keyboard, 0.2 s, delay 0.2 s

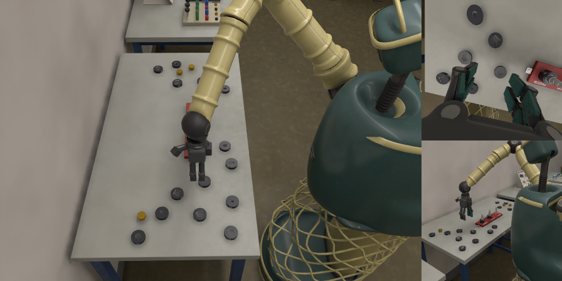R -40 993 692, 0 100 0, -1 0 100, 66. Base. Camera 1153, 0 77 64, 100 -1 0

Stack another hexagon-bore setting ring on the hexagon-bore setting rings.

> d1 s19
